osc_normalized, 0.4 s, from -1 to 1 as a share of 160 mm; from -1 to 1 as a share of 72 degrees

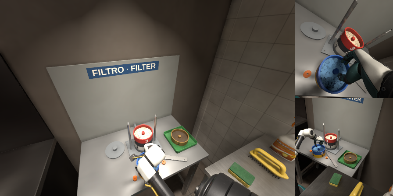R 361 -310 125, 0 0 -100, 87 -50 0, 36, tips 15 21 124, 24 72 125, 6 73 125, -10 40 66, -21 39 59. Base. Camera 60 -60 790, 66 -54 -52, -63 -78 0

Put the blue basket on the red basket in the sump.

[-0.022, 0.011, -0.050, 0.001, -0.002, -0.009, 0.24, 0.000, 0.000, 0.000, 0.000, 0.000, 0.000, 0.000, 0.000, 0.000, 0.000, 0.000, 0.000, 0.000, 0.000, 0.000, 0.000, 0.000, 0.000]
